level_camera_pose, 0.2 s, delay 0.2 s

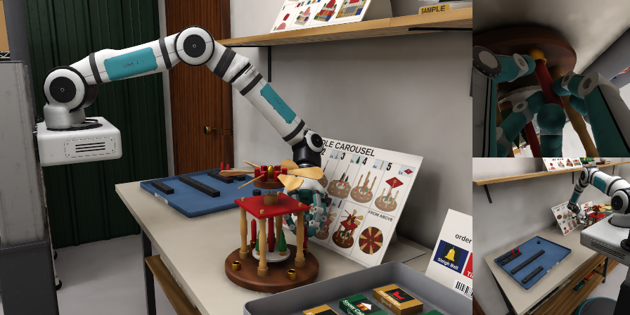R 161 426 1027, -13 75 -65, -14 -66 -73, 43, tips 0 -39 147, 13 -1 145, 17 23 147, 13 -17 93, -13 -1 145. Base. Camera 506, -1 22 98, 100 2 0
R540606507487575435486434427043t500500500i500500500m500500500r500500500l500500500 B500500500

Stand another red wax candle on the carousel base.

R540607507487575435486434426043i504499500r499500500l496499500
